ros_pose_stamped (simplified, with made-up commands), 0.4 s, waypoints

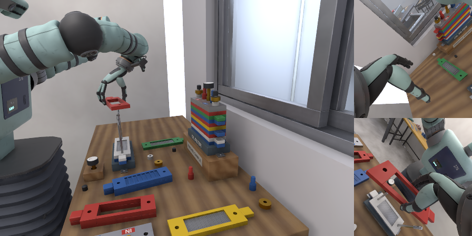R 417 -36 1039, 0 -1 -100, -98 -21 0, 53, tips 13 8 105, 20 73 106, 5 73 105. L 496 169 1126, 0 0 -100, -100 0 0, 81, tips 13 10 103, 18 -89 104, 3 -90 105. Base. Camera 450 -800 1180, 23 93 -28, 97 -25 -5
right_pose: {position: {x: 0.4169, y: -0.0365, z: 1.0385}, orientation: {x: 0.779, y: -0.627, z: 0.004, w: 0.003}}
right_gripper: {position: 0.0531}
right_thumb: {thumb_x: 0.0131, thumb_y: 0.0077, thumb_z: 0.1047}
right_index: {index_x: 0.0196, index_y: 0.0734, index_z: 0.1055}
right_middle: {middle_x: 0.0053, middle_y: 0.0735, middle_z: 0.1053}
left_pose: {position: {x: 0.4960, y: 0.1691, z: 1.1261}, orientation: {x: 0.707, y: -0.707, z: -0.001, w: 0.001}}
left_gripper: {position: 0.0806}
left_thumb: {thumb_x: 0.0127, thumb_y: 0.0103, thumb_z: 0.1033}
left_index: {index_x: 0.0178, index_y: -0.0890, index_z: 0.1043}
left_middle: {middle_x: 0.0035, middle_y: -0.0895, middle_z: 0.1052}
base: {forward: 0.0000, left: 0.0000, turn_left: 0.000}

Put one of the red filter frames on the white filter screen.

right_pose: {position: {x: 0.4204, y: 0.0094, z: 1.0216}, orientation: {x: 0.709, y: -0.705, z: 0.006, w: -0.001}}
right_gripper: {position: 0.0375}
right_thumb: {thumb_x: 0.0149, thumb_y: 0.0370, thumb_z: 0.0988}
right_index: {index_x: 0.0189, index_y: 0.0583, index_z: 0.1045}
right_middle: {middle_x: 0.0054, middle_y: 0.0584, middle_z: 0.1024}
left_pose: {position: {x: 0.4955, y: 0.1693, z: 1.1263}, orientation: {x: 0.707, y: -0.707, z: -0.001, w: 0.000}}
base: {forward: -0.0002, left: 0.0000, turn_left: 0.000}
